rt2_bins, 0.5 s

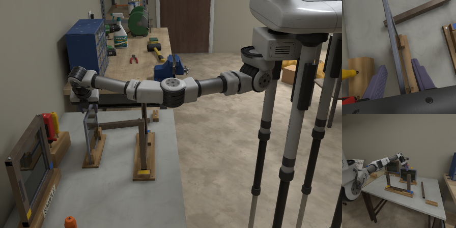R 929 -70 211, 0 -50 -87, -100 0 0, 45. Base. Camera 630 1258 852, -4 -89 -45, -100 5 -1

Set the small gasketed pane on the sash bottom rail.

0 128 128 127 128 128 128 242 128 128 128
